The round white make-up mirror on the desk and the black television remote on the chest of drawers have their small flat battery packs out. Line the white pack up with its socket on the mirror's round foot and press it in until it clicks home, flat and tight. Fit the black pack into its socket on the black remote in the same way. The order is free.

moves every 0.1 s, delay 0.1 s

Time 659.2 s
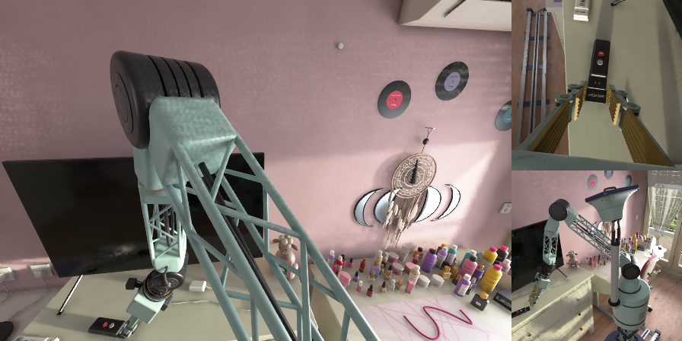C520 R393676358443582507513500599042e470495324

hold
hold
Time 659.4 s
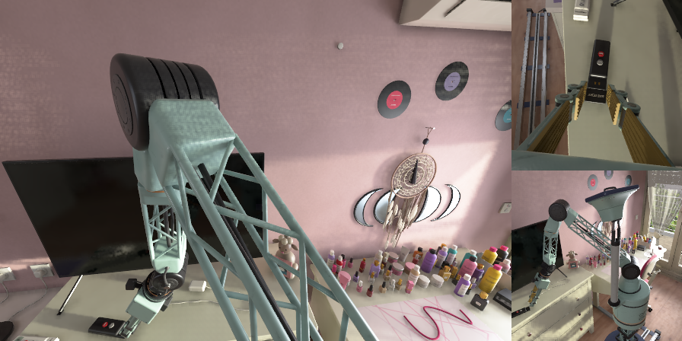C520 R393676358443582507513500599042e469495324

R492501501
R484501502
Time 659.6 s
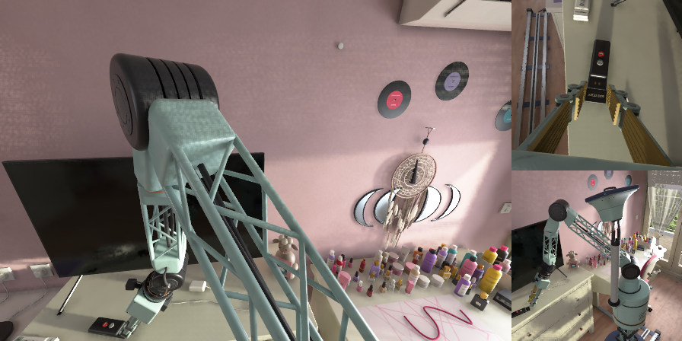C520 R393676358443582508513500599042e469495324

R479503503500501499500
R480503503
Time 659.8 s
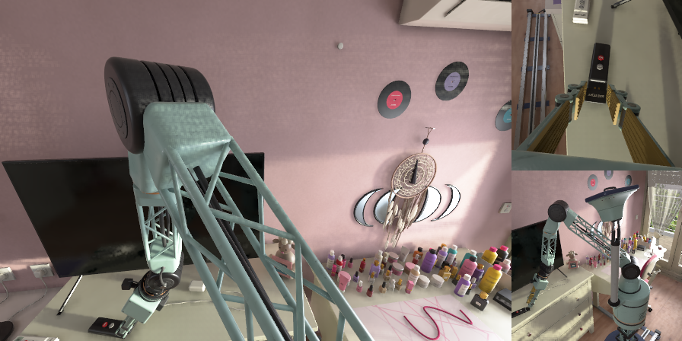C520 R388676359443582507513500599042e468496324

R486505502
R492507501
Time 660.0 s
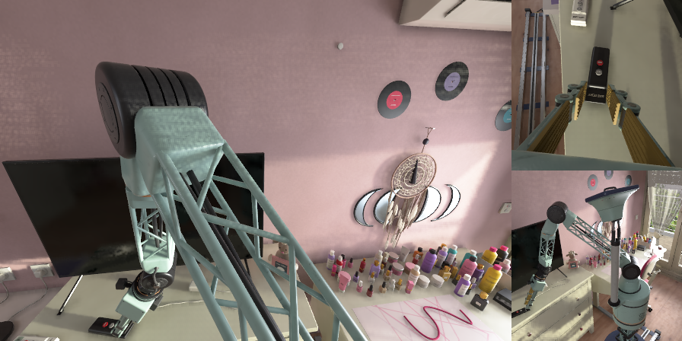C520 R384677359444583507513500599042e465498323

R497507501
R499507501
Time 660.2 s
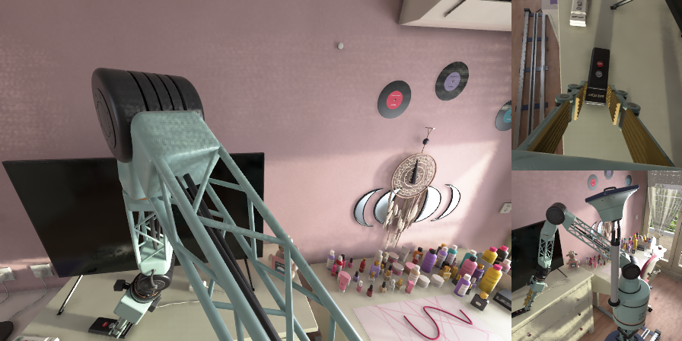C520 R383679359444582508514500599042e463499323

R500506500500500501500
R500505500
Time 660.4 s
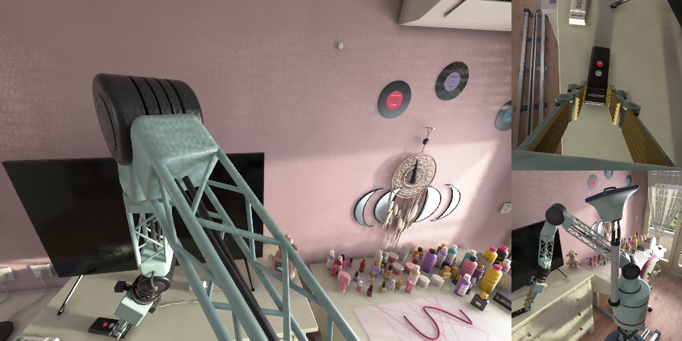C520 R383680359443582508514500599042e462501324

R500505500
R500506500
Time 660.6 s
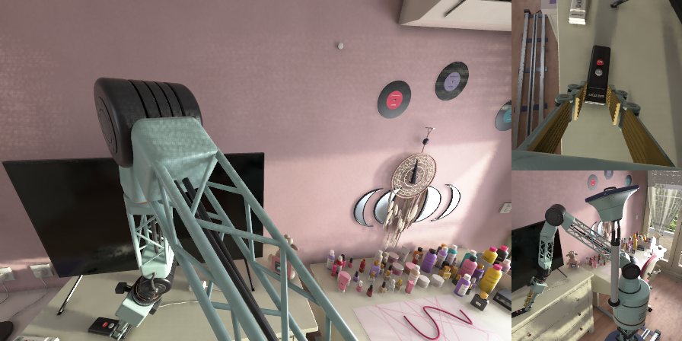C520 R383681359443582508514500599042e462502325

R500509500
R500512500
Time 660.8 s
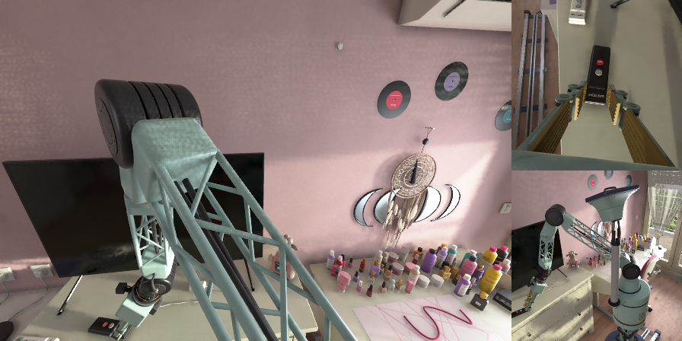C520 R383682360442581508514500599042e461502325

R499515500
R499517500
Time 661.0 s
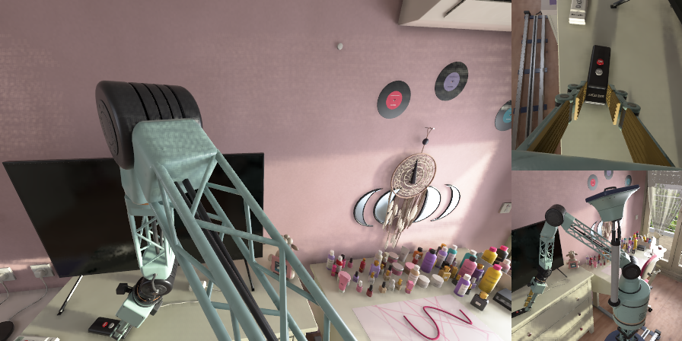C520 R383682360442581508514500599042e461503326

R499518500
R499517500
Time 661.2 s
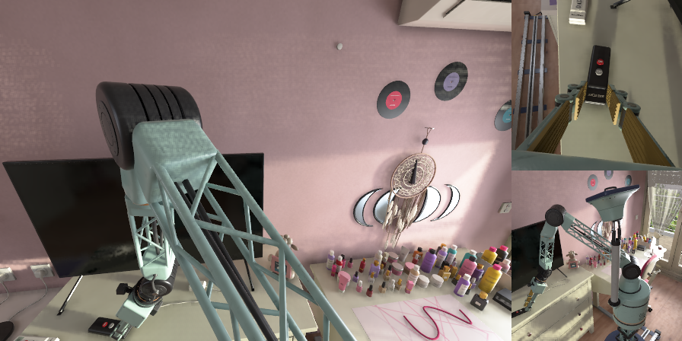C520 R382682360441581508514500599042e461503326

R499512500
R500506500
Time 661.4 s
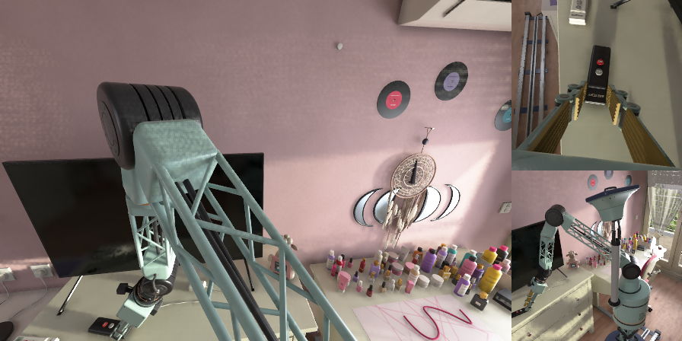C520 R383682360442581508514500599042e461503326

R500501500
R500496500
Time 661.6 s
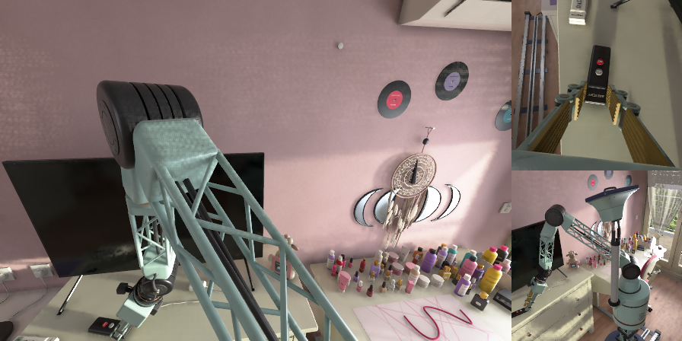C520 R383682359442581508514500599042e462502326

R500495500
R500497500500500499500
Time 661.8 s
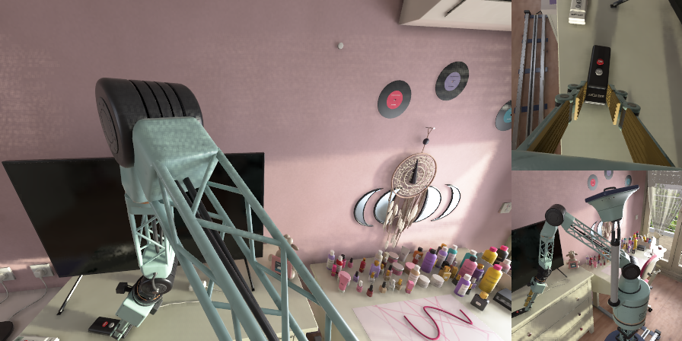C520 R383681359443582508514500599042e462502325

hold
hold
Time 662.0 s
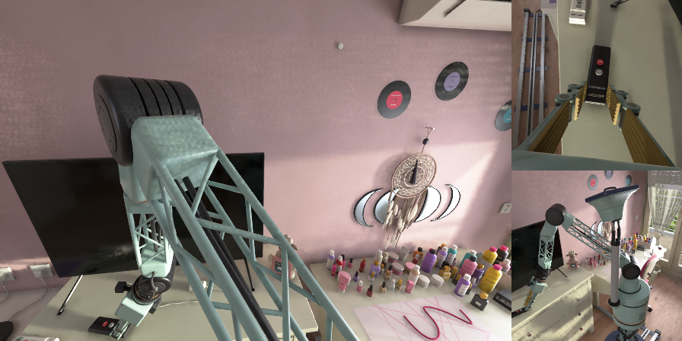C520 R383681359443582508514500599042e462501324

R500501500
R500503500500500500515
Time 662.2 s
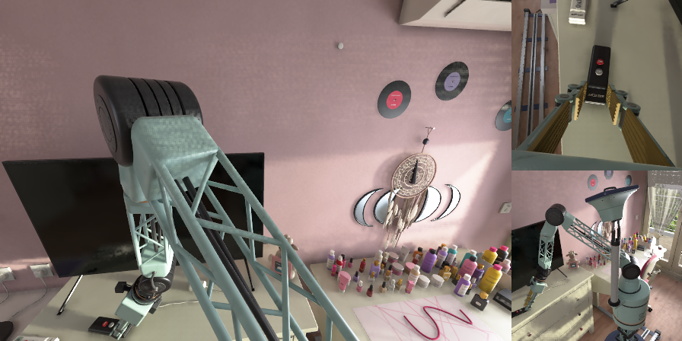C520 R383681360443582508514500599042e462501324

R499503500
hold
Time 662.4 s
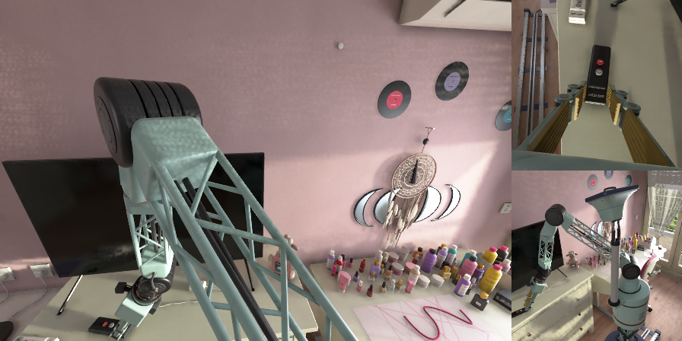C520 R383681359443582508514500599048e462502325

R500500500
R502499500
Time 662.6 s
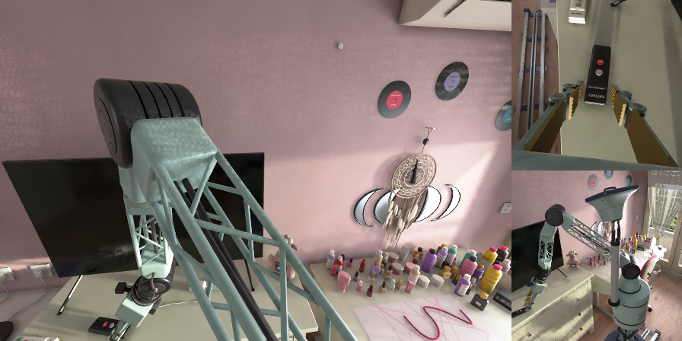C520 R383682359443582508514500599058e462502325

R506491499
R512482498
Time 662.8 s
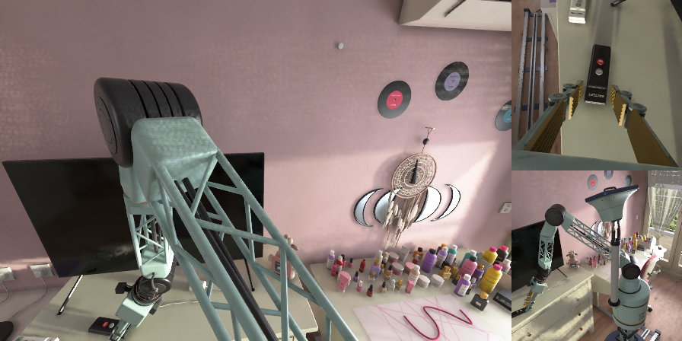C520 R384681359443582508514500599058e462502325

R519474497
R522469497500500500516
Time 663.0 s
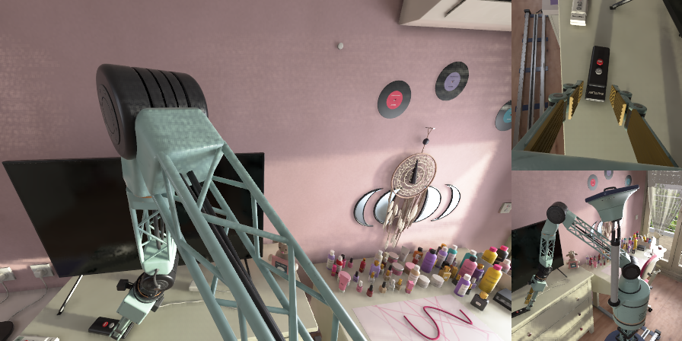C520 R387676359443582508514500599058e465498324

R525464497
R527462496
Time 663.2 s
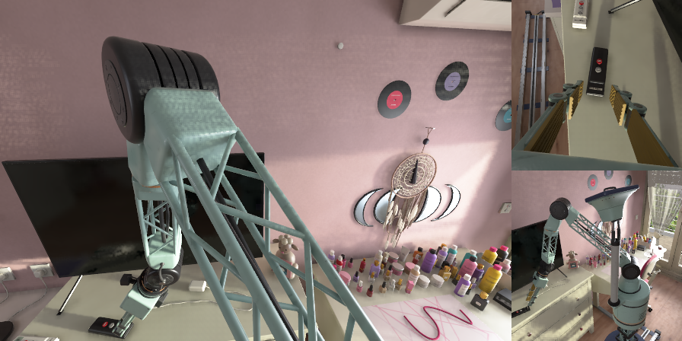C520 R392669358443582509514499599059e470492321

R525466496
R521471497
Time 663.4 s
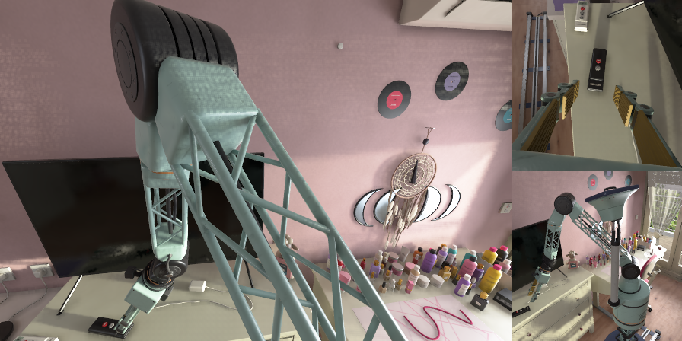C520 R397660358443581509514499599074e477485318

R516478498
R511484499
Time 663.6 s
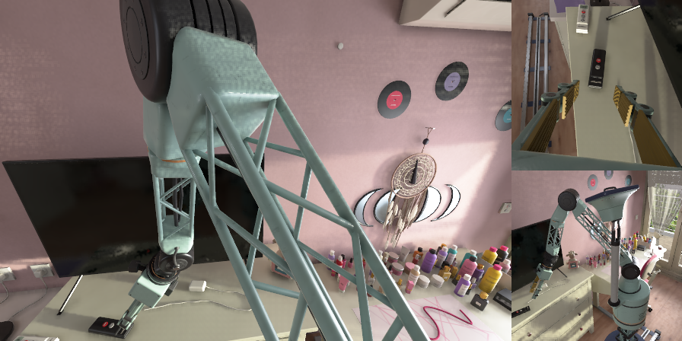C520 R402654357443582509514499599074e483479314

R505493499
hold
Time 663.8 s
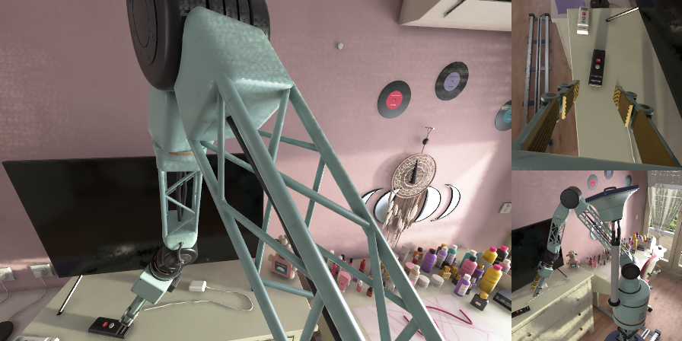C520 R404651357443582509514499599074e486476313

hold
hold
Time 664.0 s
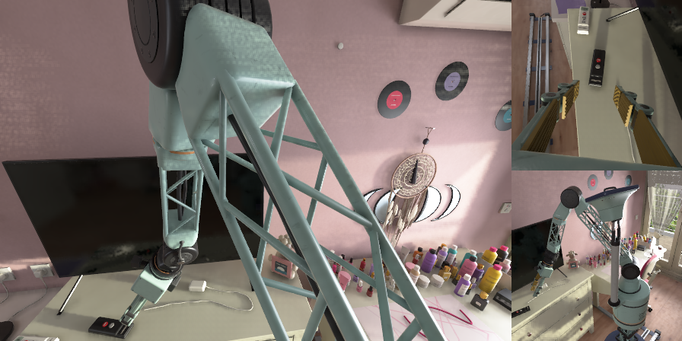C520 R404651357443582508514500599074e487476312

hold
hold
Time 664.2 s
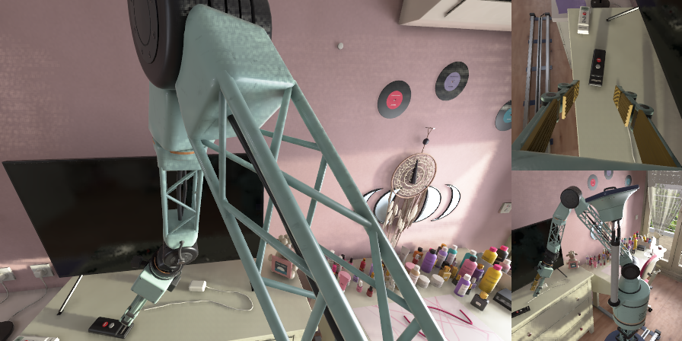C520 R404651357443582508514500599074e487476312

hold
hold
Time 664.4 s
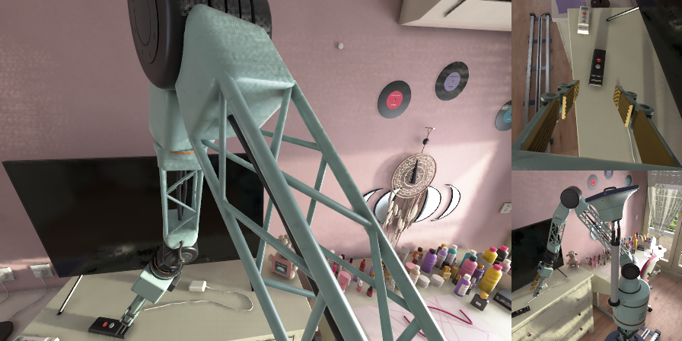C520 R404652357443582508514500599074e487476312

hold
hold
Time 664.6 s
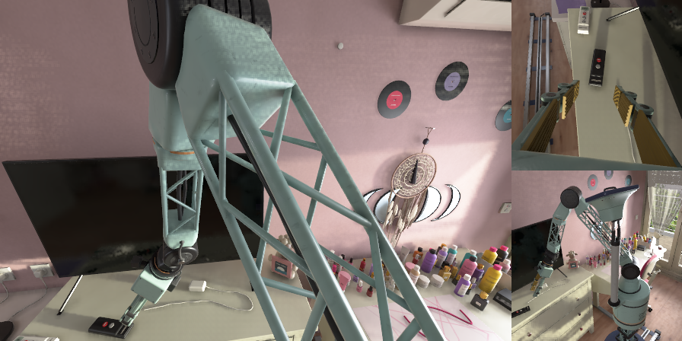C520 R404652357443582508514500599074e487476312

hold
hold
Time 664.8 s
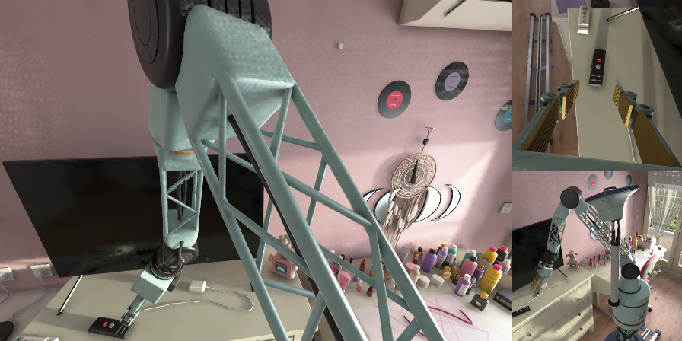C520 R404652357443582508514500599074e487476312

done
